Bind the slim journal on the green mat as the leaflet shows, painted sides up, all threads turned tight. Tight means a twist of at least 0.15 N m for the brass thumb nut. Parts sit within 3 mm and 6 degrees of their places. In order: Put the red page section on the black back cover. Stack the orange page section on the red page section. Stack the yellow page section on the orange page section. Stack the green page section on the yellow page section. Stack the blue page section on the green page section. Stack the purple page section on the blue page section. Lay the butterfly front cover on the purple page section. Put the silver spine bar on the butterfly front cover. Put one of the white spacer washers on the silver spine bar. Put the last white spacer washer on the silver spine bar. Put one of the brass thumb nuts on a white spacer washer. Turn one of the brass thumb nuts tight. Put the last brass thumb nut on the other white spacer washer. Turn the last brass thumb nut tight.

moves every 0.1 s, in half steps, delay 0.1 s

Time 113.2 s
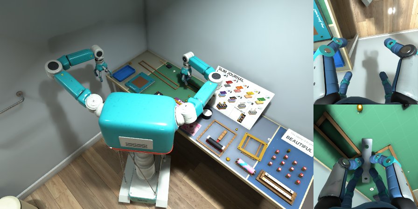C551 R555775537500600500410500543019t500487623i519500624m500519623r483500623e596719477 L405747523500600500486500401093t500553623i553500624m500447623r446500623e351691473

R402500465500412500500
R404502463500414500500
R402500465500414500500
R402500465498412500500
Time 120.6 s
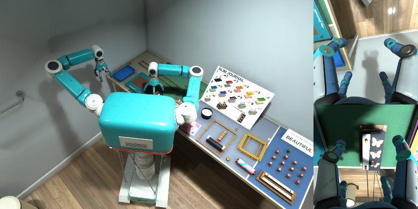C551 R497773507500600500505500400120t500434625i582500619m500567625r413500616e568720492 L405747523500600500486500401093t500553623i553500624m500447623r446500623e351691473

Ri511500492r491500493
Ri510500492
Rr498500498
R504498500500502500500t500505500m500495500
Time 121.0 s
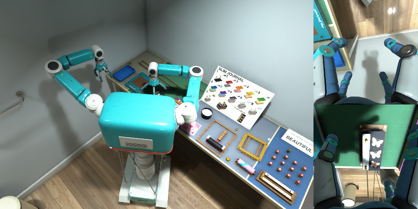C551 R497773507500600500505500400126t500427623i595500610m500572623r404500609e568720492 L405747523500600500486500401093t500553623i553500624m500447623r446500623e351691473

R522498504500518500500t500512500m500488500
R543498510500538500500t500512500m500488500
R566498518500556502500t500510500m500489500
R584500522500570502500t500507500m500489500e572496471
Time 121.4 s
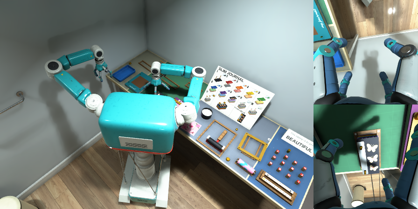C551 R505773510500600500479500402106t500441624i596500608m500559623r404500608e575720489 L405747523500600500486500401093t500553623i553500624m500447623r446500623e351691473

R593500524500576500500t500505500m500488500e571492467
R590498522500576500500t500505500m500489500
R591498524500576500500t500506499m500489498
R591498524500576500500t500507500m500488495
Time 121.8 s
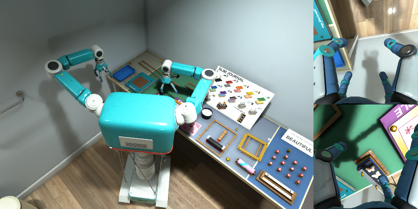C551 R525774515499600500429500429085t500448623i596500608m500546623r404500608e590719482 L405747523500600500486500401093t500553623i553500624m500447623r446500623e351691473

R591498524500576500500t500508500m500488492
R591498524500578500500t500508499m500487490
R593500524500578500500t500508497m500489492
R590500522500576500500t500509494m500489496e535490467
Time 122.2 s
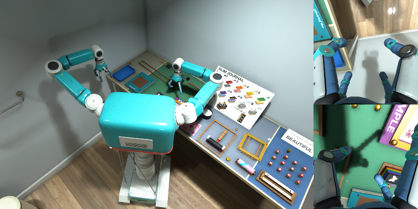C551 R545774521499600500402499480059t500458622i596500608m500530613r404500608e601719473 L405747523500600500486500401093t500553623i553500624m500447623r446500623e351691473

R588498522500576500500t500510491m500491498
R584496522500572500500t500512491
R570498518500558498500t500510494m500496500
R549498512500542498500t500507497
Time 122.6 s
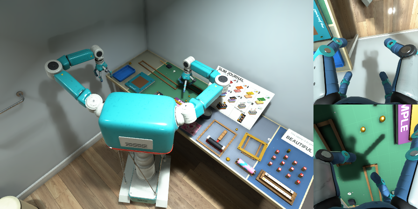C551 R563774526499600500405500532037t500472612i596500608m500522611r404500608e607718467 L405747523500600500486500401093t500553623i553500624m500447623r446500623e351691473

R525498506500522500500t500505499
Rt500505500
Rt500500501m500499499
Rt500503500m500500499
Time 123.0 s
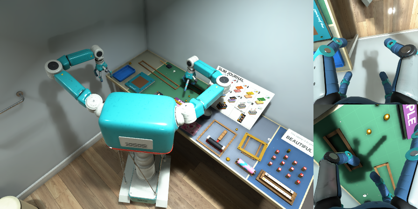C551 R566774527499600500409500541030t500477612i596500608m500521611r404500608e607718466 L405747523500600500486500401093t500553623i553500624m500447623r446500623e351691473

Rm500500499
Rm500500501 B500500507
Rm500500501 B500500520
L498498496500498500500 B500500536
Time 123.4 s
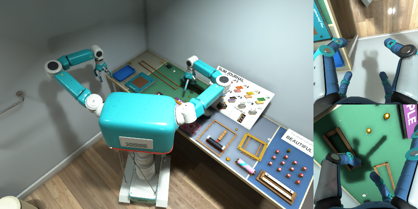C551 R564774529499600500408500539028t500479611i596500608m500521611r404500608e606718469 L403747521500600500488500401093t500553623i553500624m500447623r446500623e350691470

R498496498 B500501549
L498498498 B500503558
R498500502 B500504566
B500506572
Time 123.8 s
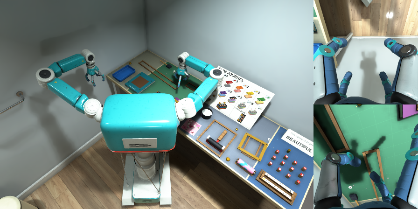C551 R545774541499600500403500523028t500479611i596500608m500521611r404500608e597718490 L387747507500600500506500400093t500553623i553500624m500447623r446500623e343691448

L498496498 B500509572
B500511571
R498498500 B501514565
B500516556
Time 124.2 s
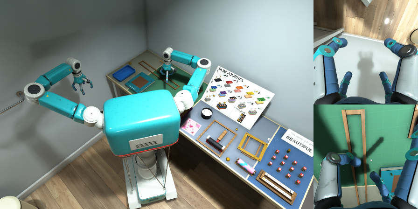C551 R517774554500600500400500500028t500479611i596500608m500521611r404500608e578718516 L370746485500600500528500404093t500553623i553500624m500447623r446500623e341691418

B500518542
L504498500 B499520534
R502496498 B498522522
hold
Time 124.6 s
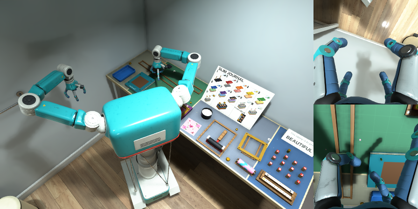C551 R503775559500600500400500491028t500479611i596500608m500521611r404500608e569718526 L364747476500600500537500407093t500553623i553500624m500447623r446500623e342691406

L504494498
hold
L500498500
hold
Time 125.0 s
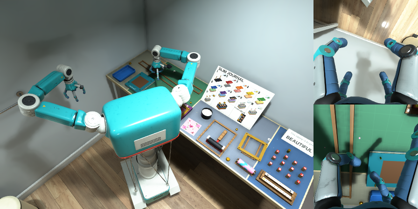C551 R503774559500600500400500490028t500479611i596500608m500521611r404500608e568718527 L364747475500600500538500407093t500553623i553500624m500447623r446500623e342691405

R502498498
hold
hold
hold
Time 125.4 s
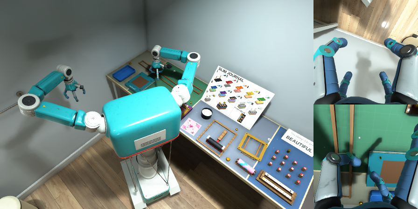C551 R503774559500600500401500490028t500479611i596500608m500521611r404500608e568718527 L364747475500600500538500407093t500553623i553500624m500447623r446500623e342691405

R519498512 B500500500
R539496529
R558498545
R571496550
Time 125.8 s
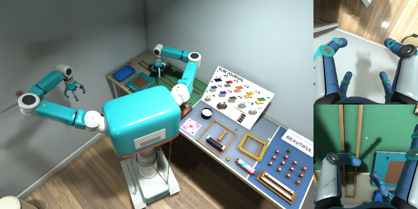C551 R510775565500600499401500490028t500479611i596500608m500521611r404500608e571718526 L364747476500600500538500407093t500553623i553500624m500447623r446500623e342691406

R577494555
R576498561
R576498561
R576498557
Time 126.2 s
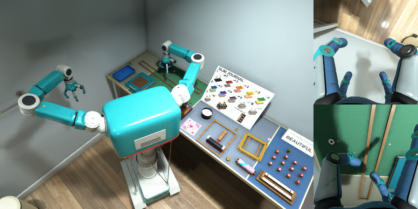C551 R526775578500600499401499490028t500479611i596500608m500521611r404500608e575719524 L364747475500600500538500407093t500553623i553500624m500447623r446500623e342691405

R573504555e500500500
R565516550
R544526536
R522534516
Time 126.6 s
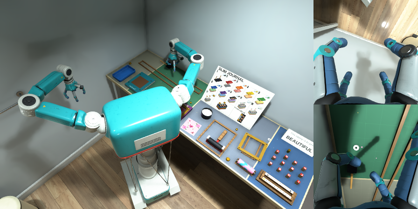C551 R540778588500600499401500490028t500479611i596500608m500521611r404500608e574720524 L364747475500600500538500407093t500553623i553500624m500447623r446500623e342691405

R508520503
R502506500
hold
R500496498500502500500
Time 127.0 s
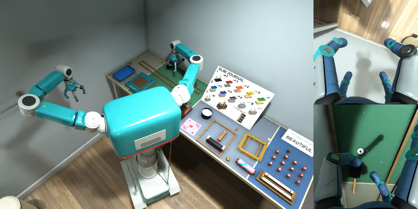C551 R541781589500600500401500490028t500479611i596500608m500521611r404500608e574722525 L364747475500600500538500407093t500553623i553500624m500447623r446500623e342691405

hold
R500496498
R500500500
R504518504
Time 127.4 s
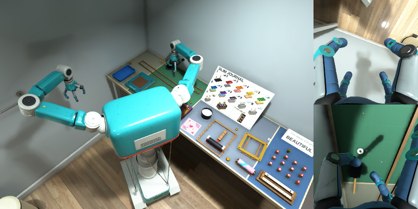C551 R541781589500600500400500491028t500479611i596500608m500521611r404500608e574722525 L364747475500600500538500407093t500553623i553500624m500447623r446500623e342691405

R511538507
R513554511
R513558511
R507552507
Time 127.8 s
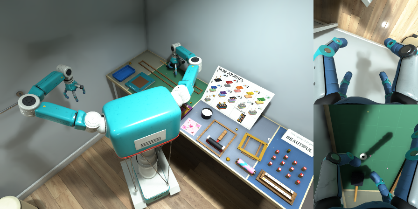C551 R543792591500600500400500491028t500479611i596500608m500521611r404500608e572728526 L364747475500600500538500407093t500553623i553500624m500447623r446500623e342691405

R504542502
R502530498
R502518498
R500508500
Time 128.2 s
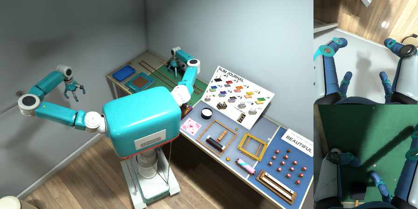C551 R543800592500600500400500491028t500479611i596500608m500521611r404500608e570732526 L364747475500600500538500407093t500553623i553500624m500447623r446500623e342691405

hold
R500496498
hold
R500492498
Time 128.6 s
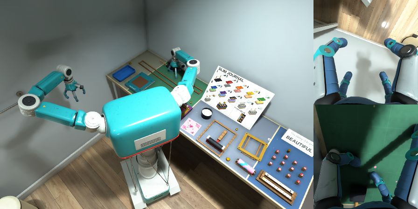C551 R543800592500600500400500491028t500479611i596500608m500520611r404500608e570732526 L364747475500600500538500407093t500553623i553500624m500447623r446500623e342691405

R502476496
R503458490500502500500
R512462475492512501500
R518476460482524504500e520484494
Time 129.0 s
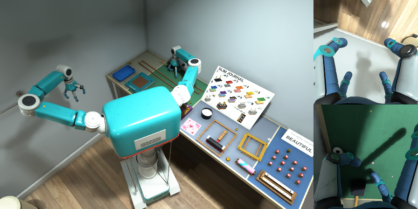C551 R544794589500600498400499494028t500479611i596500608m500520611r404500608e573729525 L364747475500600500538500407093t500553623i553500624m500447623r446500623e342691405

R523486450476530504500e525486488
R525490443478532502500
R523494444486530499500
R522498452494526497500
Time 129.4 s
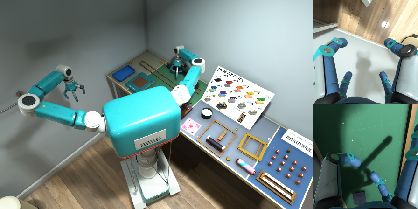C551 R549793578496599484402499517028t500479611i596500608m500520611r404500608e581726521 L364747475500600500538500407093t500553623i553500624m500447623r446500623e342691405

R513506469498516498500
R507516485500508500500
R502516496
R500512498
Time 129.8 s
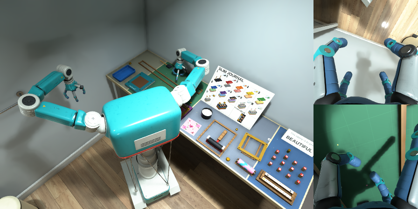C551 R551796573495599484403500526028t500479611i596500608m500520611r404500608e585726519 L364747475500600500538500407093t500553623i553500624m500447623r446500623e342691405

R500506498
hold
Rr501500501
hold
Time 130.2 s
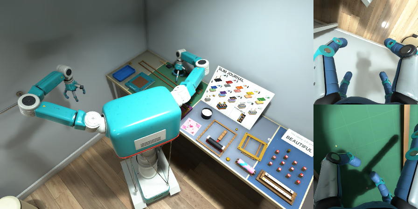C551 R551797573495599484403500525028t500479611i596500608m500520611r403500608e585727519 L364747475500600500538500407093t500553623i553500624m500447623r446500623e342691405

hold
hold
R500500500
R500500498
